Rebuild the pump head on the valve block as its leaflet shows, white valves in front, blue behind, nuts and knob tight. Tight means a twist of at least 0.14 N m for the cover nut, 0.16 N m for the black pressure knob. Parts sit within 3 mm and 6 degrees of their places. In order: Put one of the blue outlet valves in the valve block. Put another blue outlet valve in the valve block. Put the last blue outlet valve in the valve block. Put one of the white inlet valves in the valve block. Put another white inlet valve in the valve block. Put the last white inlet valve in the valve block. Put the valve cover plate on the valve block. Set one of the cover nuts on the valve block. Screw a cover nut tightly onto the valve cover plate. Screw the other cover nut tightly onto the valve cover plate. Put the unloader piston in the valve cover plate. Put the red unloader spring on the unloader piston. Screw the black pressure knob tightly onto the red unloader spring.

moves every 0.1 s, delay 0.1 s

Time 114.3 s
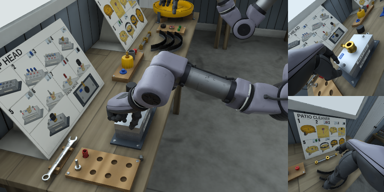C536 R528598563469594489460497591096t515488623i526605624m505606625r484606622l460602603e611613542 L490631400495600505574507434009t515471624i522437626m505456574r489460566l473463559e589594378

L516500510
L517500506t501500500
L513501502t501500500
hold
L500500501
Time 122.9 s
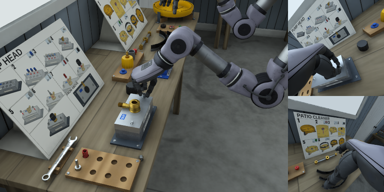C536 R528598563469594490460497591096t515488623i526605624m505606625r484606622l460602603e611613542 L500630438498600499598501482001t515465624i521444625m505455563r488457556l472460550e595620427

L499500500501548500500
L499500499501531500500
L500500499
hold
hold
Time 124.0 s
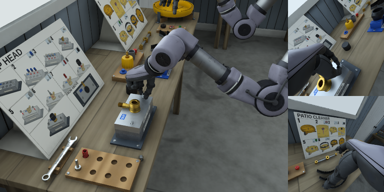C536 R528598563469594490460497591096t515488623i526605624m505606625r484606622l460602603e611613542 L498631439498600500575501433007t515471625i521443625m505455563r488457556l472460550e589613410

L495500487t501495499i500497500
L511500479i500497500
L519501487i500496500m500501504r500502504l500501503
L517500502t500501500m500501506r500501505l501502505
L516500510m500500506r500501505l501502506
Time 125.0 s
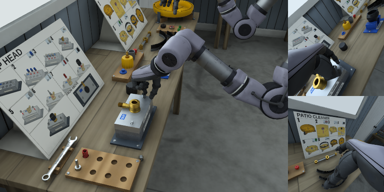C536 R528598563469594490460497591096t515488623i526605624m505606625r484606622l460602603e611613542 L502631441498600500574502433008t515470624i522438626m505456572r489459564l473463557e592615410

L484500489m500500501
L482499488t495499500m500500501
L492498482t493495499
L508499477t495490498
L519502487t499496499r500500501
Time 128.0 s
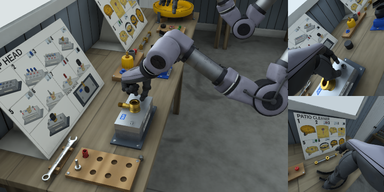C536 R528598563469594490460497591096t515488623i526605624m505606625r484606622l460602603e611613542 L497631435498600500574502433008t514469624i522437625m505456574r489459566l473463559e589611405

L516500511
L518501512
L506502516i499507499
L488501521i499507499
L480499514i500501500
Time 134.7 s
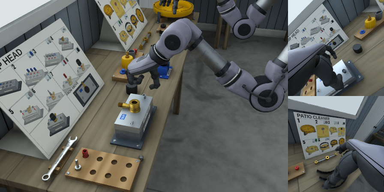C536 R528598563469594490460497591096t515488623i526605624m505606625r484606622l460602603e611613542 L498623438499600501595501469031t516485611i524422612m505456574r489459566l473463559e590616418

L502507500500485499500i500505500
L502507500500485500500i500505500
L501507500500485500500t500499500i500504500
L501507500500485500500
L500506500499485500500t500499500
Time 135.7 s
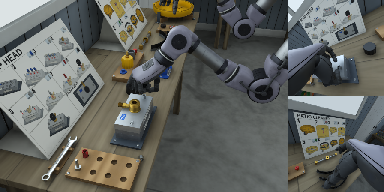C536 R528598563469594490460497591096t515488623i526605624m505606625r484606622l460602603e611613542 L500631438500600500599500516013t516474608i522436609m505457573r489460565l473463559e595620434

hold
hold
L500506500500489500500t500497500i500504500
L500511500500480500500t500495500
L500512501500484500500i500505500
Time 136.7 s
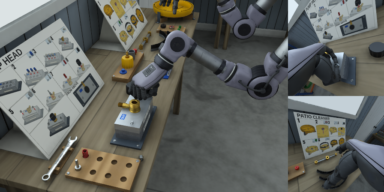C536 R528598563469594490460497591096t515488623i526605624m505606625r484606622l460602603e611613542 L500636438500600500593500535006t516471608i522443610m505457574r489460566l473463560e597620439

Lt501489497i500507495m500500499r500499499l500500499
L501501500500502500500t502480492i499515489m500500497r500500497l500500497
L500501500500510500500t503476488i498520484
L500500500500518500500t503480490i499519486m500500497r500500497l500500497
L500500500500523500500t502483492i499517489m500500497r500500497l500500498
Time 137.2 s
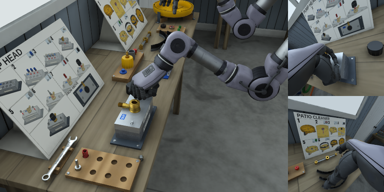C536 R528598563469594490460497591096t515488623i526605624m505606625r484606622l460602603e611613542 L500636438500600500596500526002t516467608i522444609m505457571r489460563l473463557e597620438

L500500501500524500500t501488495i499513493m500500497l500500498
L500500500500524500500t501487494i499514491m500500497r500500497l500500498
L500500500500524500500t502484492i499516489m500500497l500499498
L500500500500524500500t502482490i499518487m500500497r500499497l500499498
L500500500500524499500t502480489i498520485m500500497l500499498
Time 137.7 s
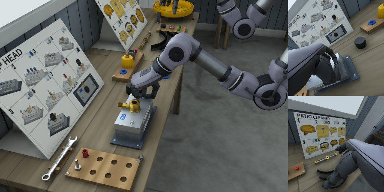C536 R528598563469594490460497591096t515488623i526605624m505606625r484606622l460602603e611613542 L499636438500600499599500483001t516466608i522444610m505456567r489460559l473462554e597620425

L500500500500525499500t503478487i499522483m500500497r500499498l500499498
L500500500501525500500m500499498r500499499
L500500500501524500500r500499499l500499499
L500500500500523500500m500499499r500498499l500499499
L500500500500514500500
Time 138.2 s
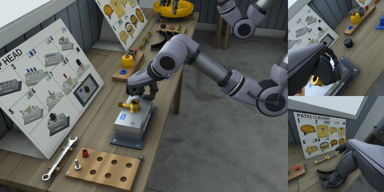C536 R528598563469594490460497591096t515488623i526605624m505606625r484606622l460602603e611613542 L499636438500600500582500443002t517466608i522444610m505456563r488458556l472460551e593616412

hold
hold
L500501500500501499500
hold
hold
L501500500t500482491i498518488
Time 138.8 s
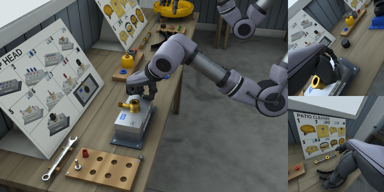C536 R528598563469594490460497591096t515488623i526605624m505606625r484606622l460602603e611613542 L499636438500600500577500437002t518467608i522444610m505455563r488457556l472460551e591615410

Lt500494497i500507496
Lt500501500i500500499
Li500499500
Lt500501500i500499500
Lt500501500i500499500
L500499500t500504500i500497500
L500496500t499507500i501492499m500501503r500501503l500501502
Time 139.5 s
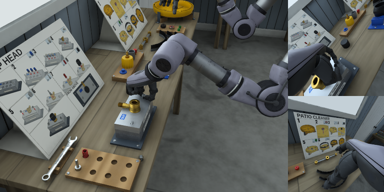C536 R528598563469594490460497591096t515488623i526605624m505606625r484606622l460602603e611613542 L499636438500600500577500436005t518469608i522441610m505455563r488457556l472460551e591615410

L499484499500499500500i501491499m500501506r500503506l500501504
L498472495500496500500t498503500i500495500m500500507r500503507l500501505
L494470480500485500500t498500500m500500506r500502506l500501505
L491480463500474500500m500500505r500500504l500501504
L489491453500467500500m500501504r500500503l500501503
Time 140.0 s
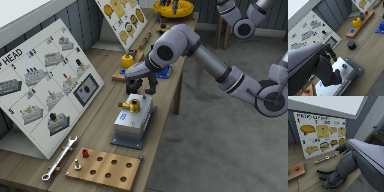C536 R528598563469594490460497591096t515488623i526605624m505606625r484606622l460602603e611613542 L497625433500600500585500448015t516474608i523433610m505456571r489460564l473462557e589612407

L487498450500466500500
L487504451500467500500l500500501
L488508452499468500500l500500501
L492516466499478500500
L495521483499489501500
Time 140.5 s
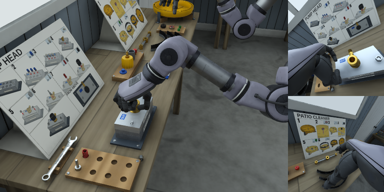C536 R528598563469594490460497591096t515488623i526605624m505606625r484606622l460602603e611613542 L491626407501600500600499504014t515474608i523433610m505457574r489460566l473462559e590608396

L498517494
hold
hold
hold
L505499486497500500500
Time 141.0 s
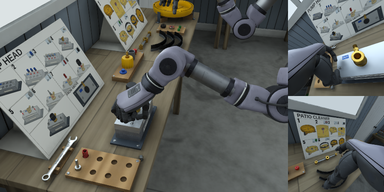C536 R528598563469594490460497591096t515488623i526605624m505606625r484606622l460602603e611613542 L490631405500600500600500510014t515474608i523433610m505457574r489460566l473462560e592609396

L510498471493500501500
L513499460485500504500
L514504461478500506500
L512520470473500507500
L509535481473500506500
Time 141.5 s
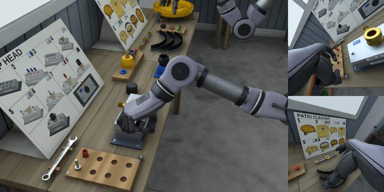C536 R528598563469594490460497591096t515488623i526605624m505606625r484606622l460602603e611613542 L496632388494597475599509509014t515474608i523433610m505457574r489460566l473462560e599607387

L506540492480500504500
L503534498487500503500
L501520499
L500507501
hold
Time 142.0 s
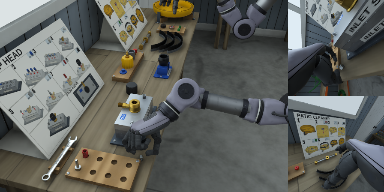C536 R528598563469594490460497591096t515488623i526605624m505606625r484606622l460602603e611613542 L498646383488587451599516505014t515474608i523433610m505457574r489460566l473462560e607616398

hold
L500500500
L500502500
L500505499499500500500
L500506500
L500506500
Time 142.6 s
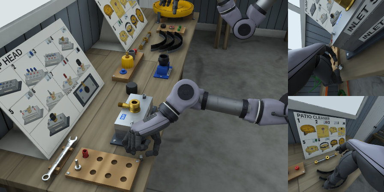C536 R528598563469594490460497591096t515488623i526605624m505606625r484606622l460602603e611613542 L497648383488586451599516505014t515474608i523433610m505457574r489460566l473462560e607616399

L500506499
L500506499
L500506500500501500500
L499506500
L500505499
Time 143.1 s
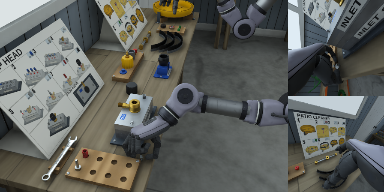C536 R528598563469594490460497591096t515488623i526605624m505606625r484606622l460602603e611613542 L497651383488586451599516505014t515474608i523433610m505457574r489460566l473462560e608616400

L500503500
hold
Lt501500501
L500500499
Lt502500501
hold
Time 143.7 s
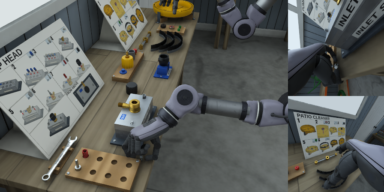C536 R528598563469594490460497591096t515488623i526605624m505606625r484606622l460602603e611613542 L497651383488586451599516505014t515474608i523433610m505457574r489460566l473462560e608616400

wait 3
L500502500500500497500t501497500i500504499
L500503500500500495500t500495500i499506499
Lt500496500
Li499505500
L501501500500500499500t501498500i500504500
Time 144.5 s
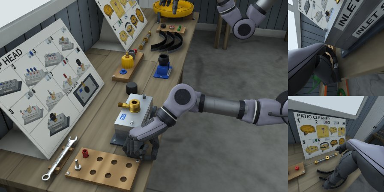C536 R528598563469594490460497591096t515488623i526605624m505606625r484606622l460602603e611613542 L497652383492587451599512504006t515470608i522440609m505457574r489460566l473462560e606616400

Li500504500
Lt500497500i499504500
Lt500500499i500501500
Lt501497498i500502498m500500498r500500498l500500498
L501502500t501496498i500504498m500500497r500500497
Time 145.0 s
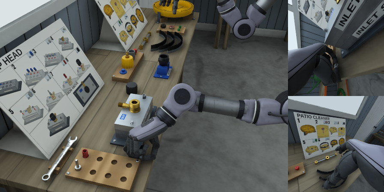C536 R528598563469594490460497591096t515488623i526605624m505606625r484606622l460602603e611613542 L497652383492587451599511504004t515469608i522442609m505457574r489460566l473462560e606616400

Lm500500497r500500497l500500497
Lt501495499m500500497r500500497
L501498500i500504499m500500497r500500497l500500498
L501495500m500500497r500500497l500500498
L501490501i500505498m500500497r500500497l500500498
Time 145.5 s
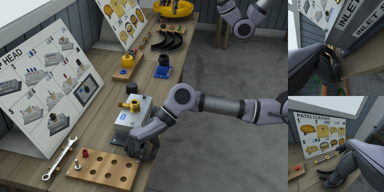C536 R528598563469594490460497591096t515488623i526605624m505606625r484606622l460602603e611613542 L498651383493587451599511504002t515467608i522443609m505457569r489460561l473462556e606616400

L501485501t501498500i500503499m500500497r500499497l500500498
L502483501t500499500i500502499m500499498r500499499l500499498
L502484501m500499500r500499500l500499499
L501490501t500497499i500503499r500499501l500499500
Lm500500502r500500501l500500501
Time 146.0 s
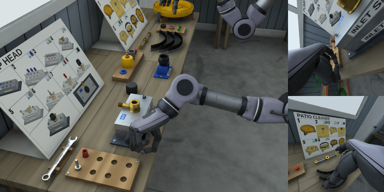C536 R528598563469594490460497591096t515488623i526605624m505606625r484606622l460602603e611613542 L498644384492587451599511504002t515467608i522444609m505456566r488459558l473461553e606615398

hold
hold
L499497500500502499500
L498494501500505499500
L498492501500509498500
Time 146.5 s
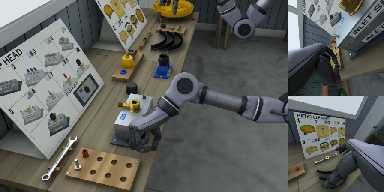C536 R528598563469594490460497591096t515488623i526605624m505606625r484606622l460602603e611613542 L498643384492587451599510502002t515467608i522444610m505456567r488459559l473461554e605615397

L498492501500513497500
L497492501501516497500
L497490502501517498500r500500501
L497489502501518499500i500504498
L497489503500520500500t501496499m500500499r500499499l500499499
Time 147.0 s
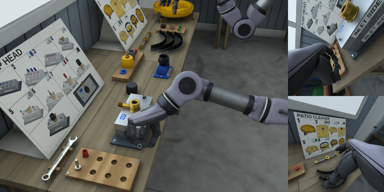C536 R528598563469594490460497591096t515488623i526605624m505606625r484606622l460602603e611613542 L496638385484587454597506477002t515467608i522444610m505456567r488459560l473461554e606610388

L497489502500521502500
L497489502500522503500m500500498
L497488504500522504500t501495498i500505497r500500499l500500499
L496488506499522506500m500499498r500499498
L496490508498523508500t501494498i500506497m500499498l500499498
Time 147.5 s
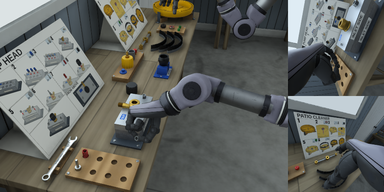C536 R528598563469594490460497591096t515488623i526605624m505606625r484606622l460602603e611613542 L494632387461585464578510438002t515467608i522444610m505456565r488458558l472461553e609595370

L496493509497523508500m500499498
L496495511496523508500r500500499
L495496512495523507500m500500499
L496498512496524506500
L495499512497524505500
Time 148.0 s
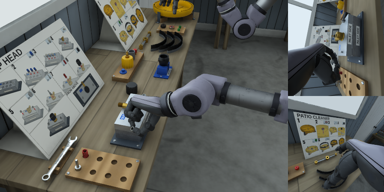C536 R528598563469594490460497591096t515488623i526605624m505606625r484606622l460602603e611613542 L491629393440576478548513413002t515467609i522444610m505455563r488457556l472460551e609588364

L495499512497524506500
L496499512499523506500
L497499512501522507500
L496499512502522508500
L496500512503521509500
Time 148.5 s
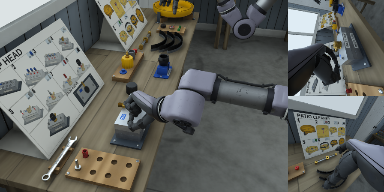C536 R528598563469594490460497591096t515488623i526605624m505606625r484606622l460602603e611613542 L488628400426568504508514401002t515467609i522444610m505455563r488457556l472460551e603582362

L496500511504520510500
L497500510504517511500
L497500510505515512500
L497502510505514512500
L497503509505512512500t501496498i500504497
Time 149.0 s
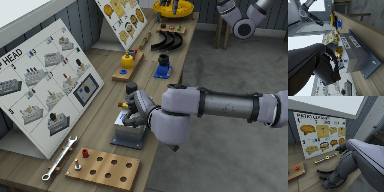C536 R528598563469594490460497592096t515488623i526605624m505606625r484606622l460602603e611613542 L486627407420551532473518405002t515467609i522444610m505455563r488457556l472460551e595587369

L497505506504510511500t501497499m500500501r500500501
L498507504503508509500t500498499i500503498m500501502r500501502l500501502
L499508502503506507500m500501503r500501503
L500507501m500501503l500501502
L501505500500501501500l500501502
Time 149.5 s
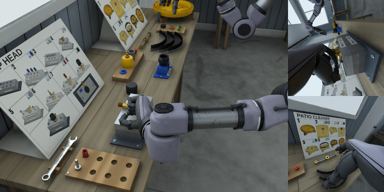C536 R528598563469594490460497591096t515488623i526605624m505606625r484606622l460602603e611613542 L485630410419534548456519412002t515467608i522444609m505456566r488458559l472461553e588592377

hold
L500500500
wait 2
L500502500
L500503500
L500504500
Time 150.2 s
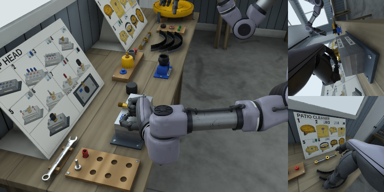C536 R528598563469594490460497591096t515488623i526605624m505606625r484606622l460602603e611613542 L485631410419534548456518412002t515467608i522444609m505456567r488458559l473461554e587592378

L500503500
L500503500
L500503500
hold
hold
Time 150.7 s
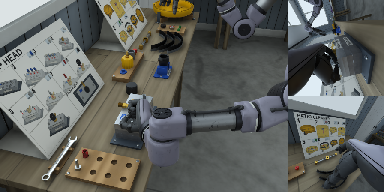C536 R528598563469594490460497591096t515488623i526605624m505606625r484606622l460602603e611613542 L485632410419534548456518412002t515467608i522444609m505456567r488458559l473461554e587593378

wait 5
L500501500t501499499i500501499
Lt501500500i500501500
L500501500t500501500i500499500
hold
Lt499501500i500498500
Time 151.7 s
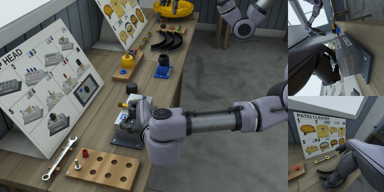C536 R528598563469594490460497591096t515488623i526605624m505606625r484606622l460602603e611613542 L485633410419534548456518412003t515468608i522444610m505456567r488458559l473461554e587593379

Lt500502500i500497500
Lt500505500i500493500m500500503r500501503l500501502
L500499501t501506500i501492500m500500505r500501505l500501504
L500498501t501503500m500500506r500501505
L500497500r500501504l500500503
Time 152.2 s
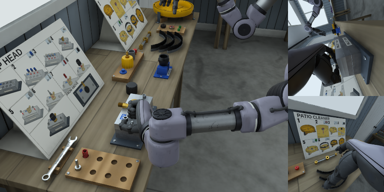C536 R528598563469594490460497591096t515488623i526605624m505606625r484606622l460602603e611613542 L485633410419534548456518412011t515472608i522437609m505456570r489459562l473462556e587593379

L500495499
L500493500m500500501
L500492500500500499500
L500492500500498496500
L500492500498495490500
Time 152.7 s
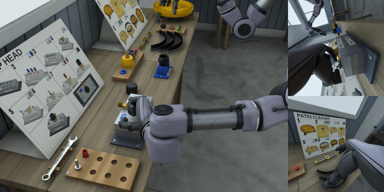C536 R528598563469594490460497591096t515488623i526605624m505606625r484606622l460602603e611613542 L485630410419535547456518412013t516473608i523434610m505456574r489460566l473462559e588592377

L499492501497492484500
L499493501497488480500
L498493501497485479500
L499493501498482479500
L499493501499479478500
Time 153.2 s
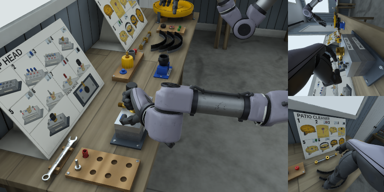C536 R528598563469594490460497591096t515488623i526605624m505606625r484606622l460602603e611613542 L485627410427562529482524405013t516473608i523434610m505456574r489460566l473462559e593589371

L499494501501477479500
L498494501502475480500
L498495501504472480500
L498495501506470481500
L499495500507469481500
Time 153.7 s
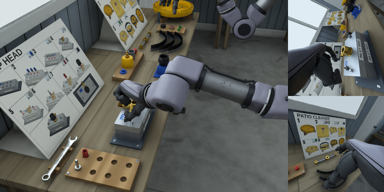C536 R528598563469594490460497591096t515488623i526605624m505606625r484606622l460602603e611613542 L485625409446584506528525407013t516473608i523434610m505456574r489460566l473462559e596592372

L499497500507469482500
L498497500507468483500
L499498500506467483500
L499498499505466484500
L499498499505465486500
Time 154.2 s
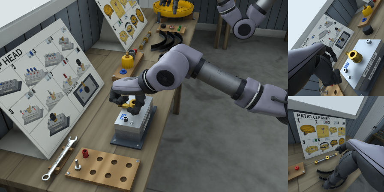C536 R528598563469594490460497592096t515488623i526605624m505606625r484606622l460602603e611613542 L485623409476597495579517442013t516473608i523434610m505456574r489460566l473462559e593600383

L500499499504466489500
L501500499503466490500
L501500500502467492500
L501500500502467494500
L501500500501468496500
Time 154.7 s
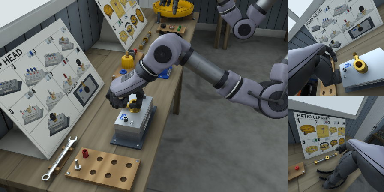C536 R528598563469594490460497592096t515488623i526605624m505606625r484606622l460602603e611613542 L486622408498600496600502500013t516473608i523434610m505456574r489460566l473462559e585607400

L501500500501470497500
L501501501501472499500
L502501501501474500500
L502501501500476501500
L501502500500479501500
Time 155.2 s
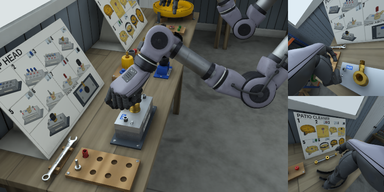C536 R528598563469594490460497592096t515488623i526605624m505606625r484606622l460602603e611613542 L487622408501600500586499552013t516473608i523434610m505456574r489460566l473462559e580610415

L501501500500487501500
hold
hold
L500501500
hold
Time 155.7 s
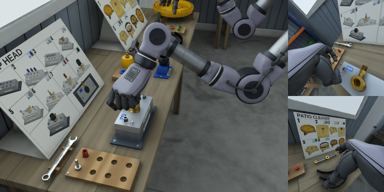C536 R528598563469594490460497591096t515488623i526605624m505606625r484606622l460602603e611613542 L487622408500600500573500568013t516473608i523434610m505456574r489460566l473462559e579610420

hold
Lt500500501i500499502
Lt499506508i500491510
Lt499520515i502477516
Lt500530514i503468512
Lt500531506i502474504
Li501486499
Lt500509498i500495499
